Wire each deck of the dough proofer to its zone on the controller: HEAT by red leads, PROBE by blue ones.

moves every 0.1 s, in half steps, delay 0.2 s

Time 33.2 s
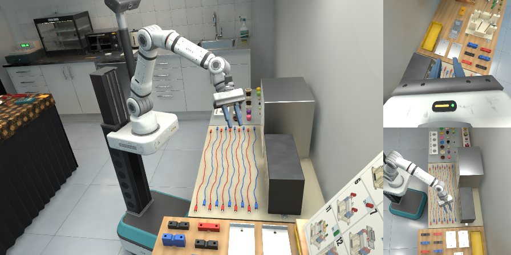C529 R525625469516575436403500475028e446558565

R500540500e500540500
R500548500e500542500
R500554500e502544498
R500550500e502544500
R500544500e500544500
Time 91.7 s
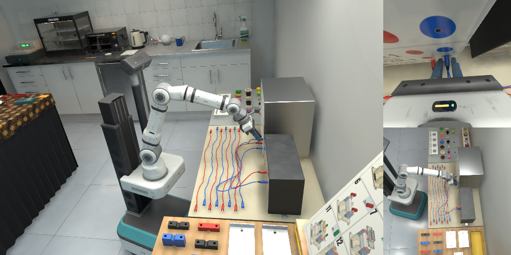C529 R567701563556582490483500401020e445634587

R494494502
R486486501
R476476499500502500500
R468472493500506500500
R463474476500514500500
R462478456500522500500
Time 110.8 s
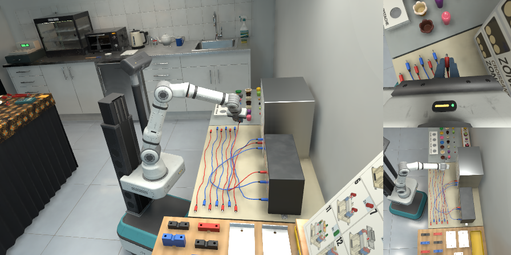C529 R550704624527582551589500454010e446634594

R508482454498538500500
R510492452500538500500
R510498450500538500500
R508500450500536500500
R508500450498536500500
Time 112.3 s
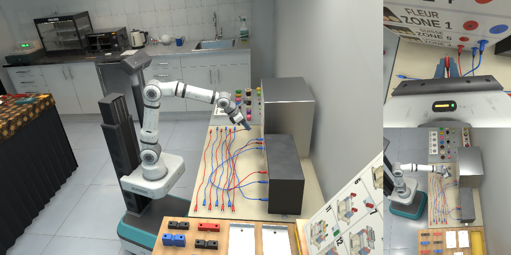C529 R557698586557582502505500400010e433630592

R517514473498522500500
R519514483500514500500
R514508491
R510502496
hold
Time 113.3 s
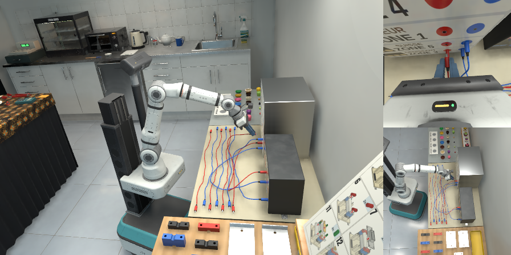C529 R562701578557582491484500401010e439631592

R520500495
R524500495
R522500495
R520498497
R518500499
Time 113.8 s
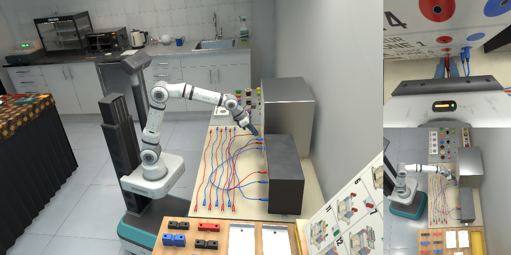C529 R566701576556582491484500401010e442632591

R516500499
R516500497500500498500
R520502497
R522502497
R518504497
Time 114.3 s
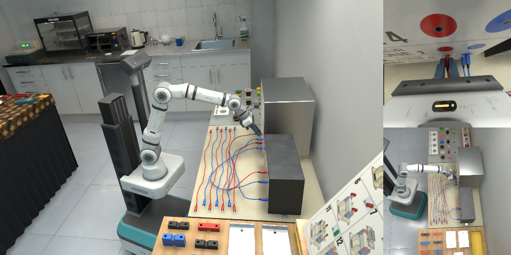C529 R569701576556582491484500401010e446634591

hold
hold
R506502498
R498500500
R496500500
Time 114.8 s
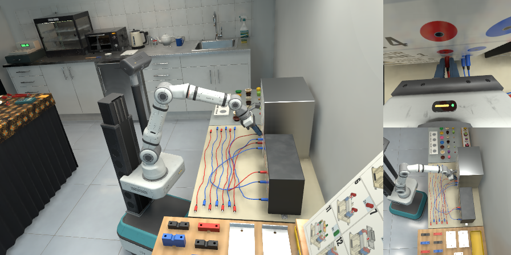C529 R570701576556582491484500401010e447634591

hold
hold
R496500500500500502510
hold
hold
hold
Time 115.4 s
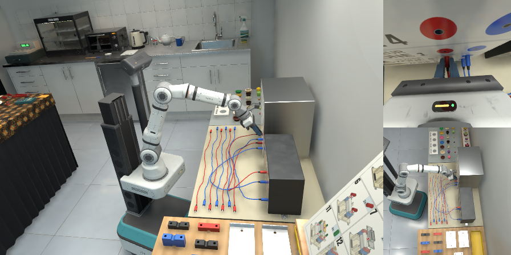C529 R570701576557582491484500401010e446634591

hold
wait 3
R494494502
R486486501
R476476499500498500500
R466472491500494500500
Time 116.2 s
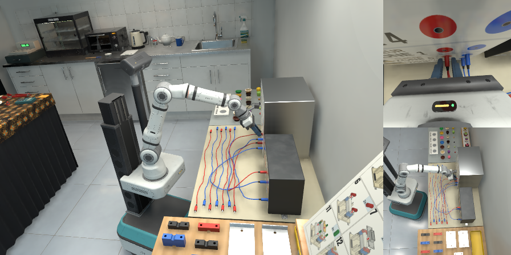C529 R569701576557582491484500401020e445634591

R461472468500488500500
R460476446500480500500
R461486426500470500500
R464494412500464500500
R466500405500462500500
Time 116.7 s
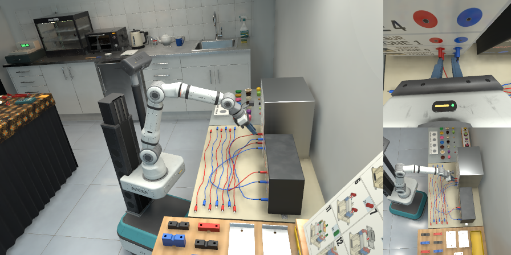C529 R561695570557582495493500400020e437631589

R466502403500462500500
R464502404500462500500
R464502404500462500500
R464504402500462500500
R464504402500462500500
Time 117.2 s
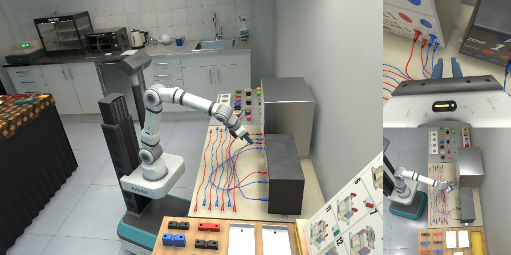C529 R551694545556582515526500403020e437632580

R464504402500462500500
R464504404498464500500
R464504402498464500500
R464504404500462500500
R464508402500462500500
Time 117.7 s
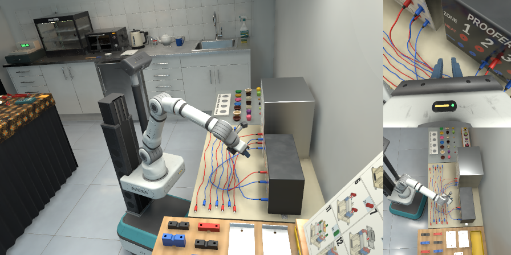C529 R541695519547582533557500418020e445639563

R464512404500464500500
R464520406500464500500
R466530407500464500500
R468540411500464500500
R469544419500468500500
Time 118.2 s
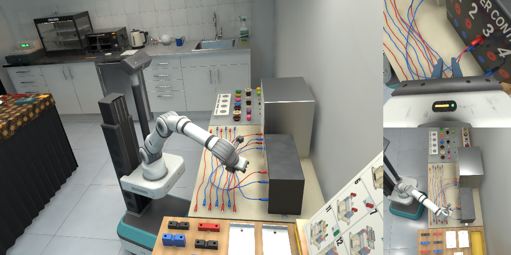C529 R531698494533582546582500442020e454656539

R480534449500480500500
R493514484500492500500
hold
hold
hold
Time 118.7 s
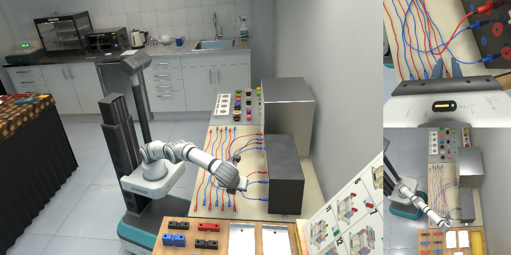C529 R525706478522582553593500462020e461681521

hold
R496508490500502500500
R493516476500506500500
R486530457500514500500
R482536447500518500500
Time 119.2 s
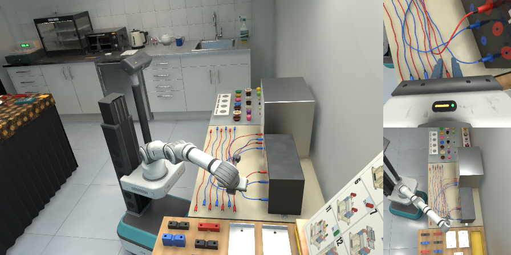C529 R524707476522582552592500461020e461682521

R482532449500524500500
R490526460502530500500
R493508480500536500500
R498502490500538500500
R502494502498538500500
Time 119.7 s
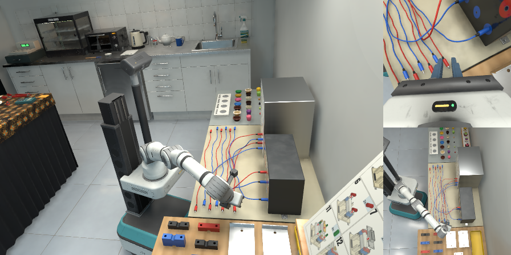C529 R521715465533582547582500442020e457685516

R502496502498538500500
R502494504498538500500
R502494502500538500500
R502496502500538500500
R502498502500540500500
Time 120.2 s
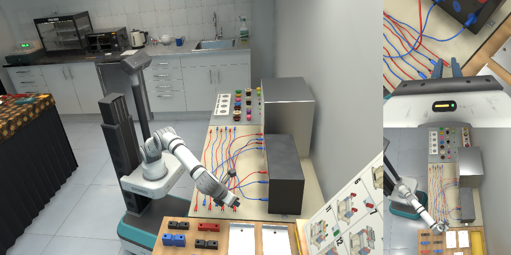C529 R521714465548582533557500418020e449665526

R502496504500540500500
R500496502500538502500
R500498502500538502500
R502498502500538500500
R502496504500538500500
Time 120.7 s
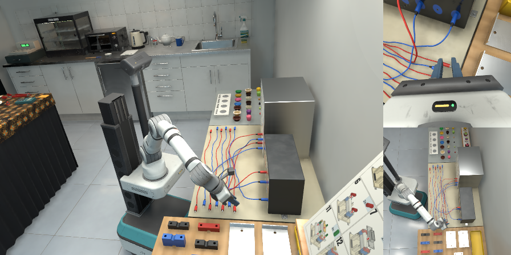C529 R522713465556582514524500403020e444653536

R500496502500538500500
R500496502498538500500
R500498502500538502500
R500498502500538502500
R500496502500538500500
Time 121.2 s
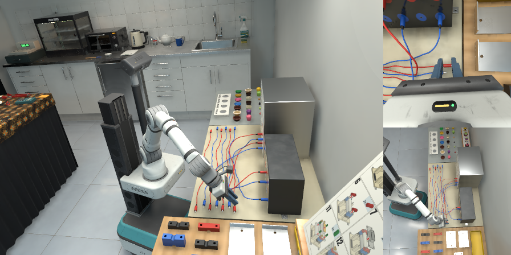C529 R522712466558582493489500401020e440645546

R500496504500538500500
R500496502500538500500
R500498502500538500500
R498498502500538502500
R500498504500538502500
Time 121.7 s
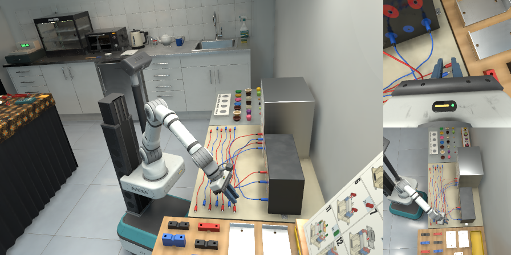C529 R522712466552582474455500411020e439640554

R500496504500540500500
R498498502500540500500
R498500502500540500500
R498502502500540500500
R498504502500538500500
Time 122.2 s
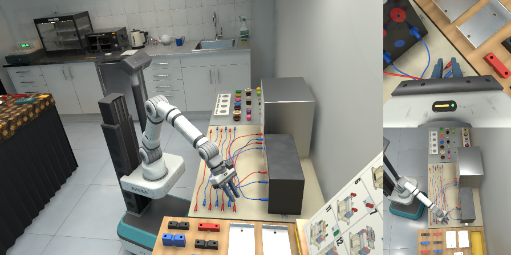C529 R522711467539582458427500432020e440638559

R496506502500538500500
R498508502500540500500
R498508502500540500500
R498512502500540500500
R496512500500540500500
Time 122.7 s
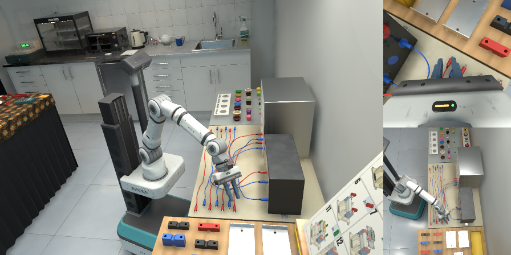C529 R521713468522582447408501462020e444639561

R498510502500538500500
R498510502500538500500
R498510502500538502500
R498510502500532502500
R498512502500524500500
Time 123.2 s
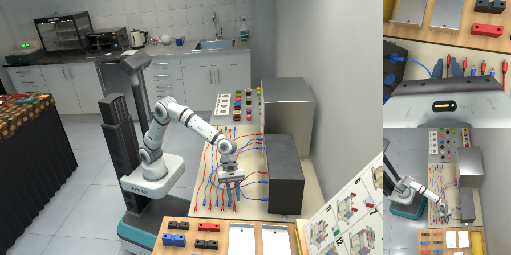C529 R521716468503582443400501496020e450642560

R498508502500516500500
R498508500500508500500
hold
hold
hold
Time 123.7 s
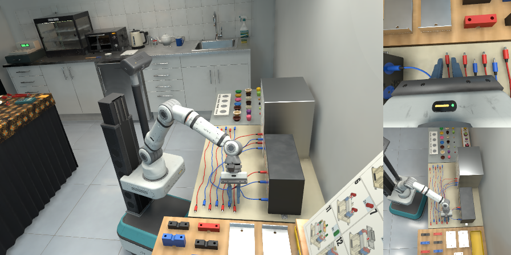C529 R520718468493582443401500513020e455645558

R500504498
R500510494500500500497
R500518492
R500520492
R500520496
R500520498
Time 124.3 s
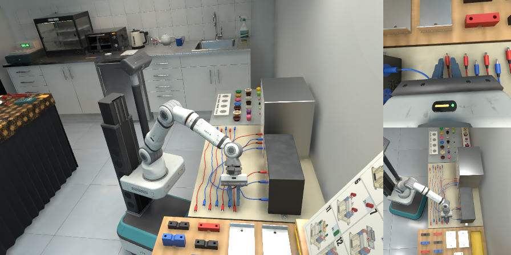C529 R520721467493582443401500513017e456646557

R500516500
R500510500
hold
hold
R500502500500500500482
hold
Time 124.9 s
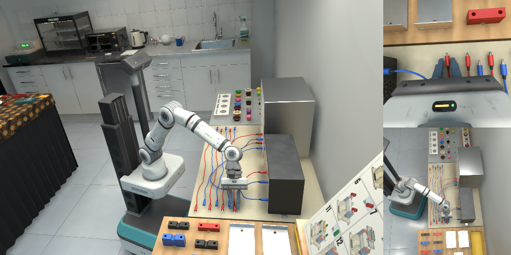C529 R520725467493582443401500513017e457647556

hold
hold
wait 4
R498496500
R500486500502498500500
R502472500500494500500
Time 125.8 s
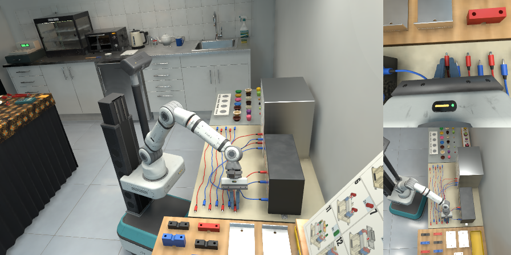C529 R521725467493582443401501512010e457647556

R502464500500490500500
R504462500500482500500
R508464500500474500500
R510466500500468500500
R510468500500464500500
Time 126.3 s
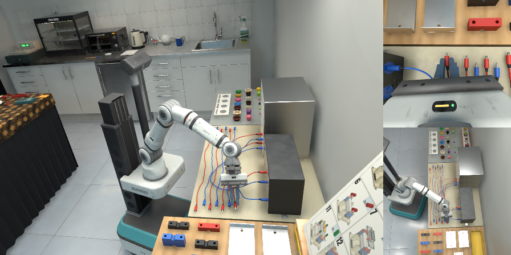C529 R521718467498582443400500505010e454645558

R510472500500462498500
R512474502500462498500
R516478503500462500500
R516482501500462500500
R516486501500464500500
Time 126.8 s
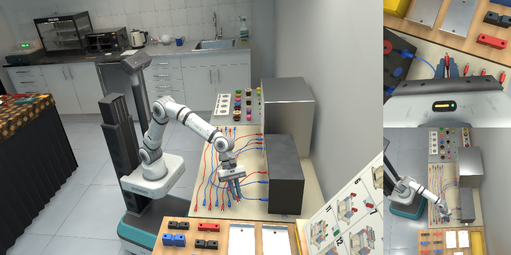C529 R524710467516582445404501473010e448641561

R516488503500464500500
R518488503500462500500
R518488503500462498500
R518486503500462498500
R518486503500462500500
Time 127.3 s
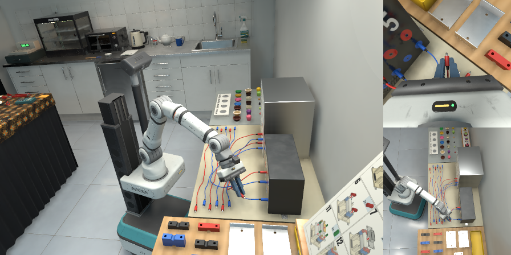C529 R528706467533582453419500442010e445640560

R516488503500462500500
R518490503500462500500
R516490503500462500500
R516488503500462500500
R516486505500462500500
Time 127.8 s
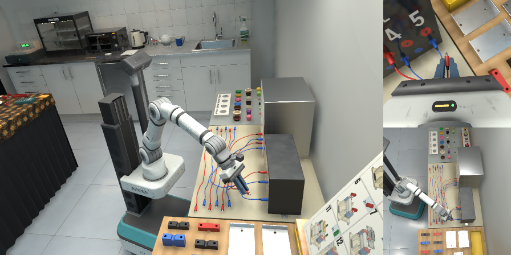C529 R533703468548582467443500418010e444641556

R516488503500462500500
R518490503500466498500
R520492503500472498500
R522494501500480500500
R520500497500488500500
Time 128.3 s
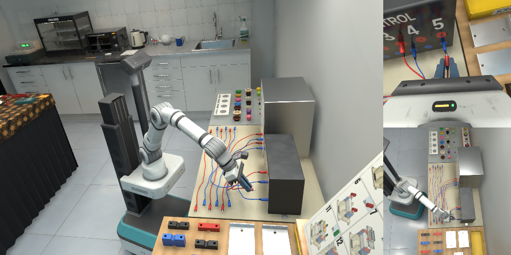C529 R537700469556582485474500404010e446645550

R516500497500494500500
R512500498
hold
hold
hold
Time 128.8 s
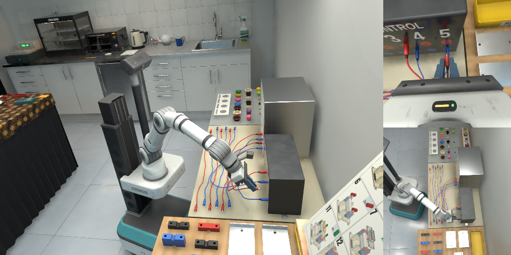C529 R542699469557582491484500401010e450649546

R506500500
R512500498
R520500495
R524500493500498498500
R524500495
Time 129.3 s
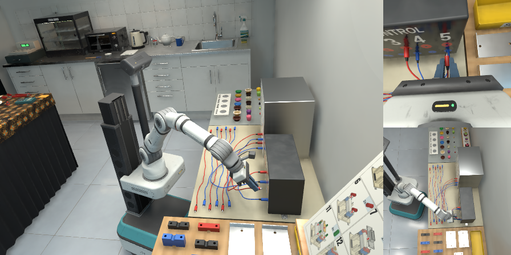C529 R544700468557582491484500401010e451650546

R520500497
R518498497
R516500497
R518502497
R522502497
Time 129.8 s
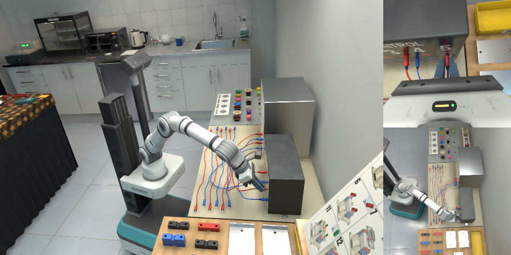C529 R549700467557582492485500401010e455654543

R522502497
R522502499
R518502499
hold
hold
